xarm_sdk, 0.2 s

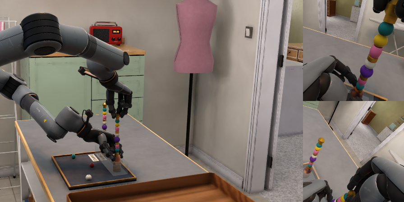R 620 -93 228, 0 0 -100, 90 43 0, 11, tips 17 32 123, 25 60 125, 6 60 125, -13 40 67. L 621 -85 63, 29 -65 -70, -85 -51 12, 10, tips 17 -28 123, 25 -63 125, 6 -45 64, -14 -43 56. Base. Camera 78 -1494 640, 42 88 -23, 90 -43 4
right.set_servo_cartesian([620.0, -92.6, 228.3, 180.0, -0.3, 115.3])
right.set_gripper_position(99)
right.move_thumb(16.7, 32.2, 123.4)
right.move_index(24.6, 59.7, 124.6)
right.move_middle(5.6, 60.2, 125.0)
right.move_ring(-13.1, 40.3, 66.6)
left.set_servo_cartesian([621.3, -84.8, 63.4, 170.2, -44.6, -52.3])
left.set_gripper_position(87)
left.move_thumb(17.1, -27.7, 123.5)
left.move_index(24.9, -63.0, 125.0)
left.move_middle(5.6, -44.9, 63.7)
left.move_ring(-13.5, -42.6, 56.3)
base.move(0.0, 0.0, 0.0)

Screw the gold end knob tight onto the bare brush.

right.set_servo_cartesian([620.3, -91.4, 228.1, 180.4, -0.1, 99.2])
right.set_gripper_position(0)
right.move_thumb(18.1, 43.2, 119.9)
right.move_index(24.7, 55.8, 122.6)
right.move_middle(5.6, 54.6, 121.9)
right.move_ring(-13.1, 40.3, 63.6)
left.set_servo_cartesian([621.2, -84.4, 63.6, 170.1, -44.6, -52.3])
left.set_gripper_position(0)
left.move_thumb(19.7, -38.4, 121.1)
left.move_index(23.9, -52.6, 121.9)
left.move_middle(5.6, -45.0, 63.7)
left.move_ring(-13.4, -42.6, 56.2)
base.move(0.0, 0.1, 0.0)
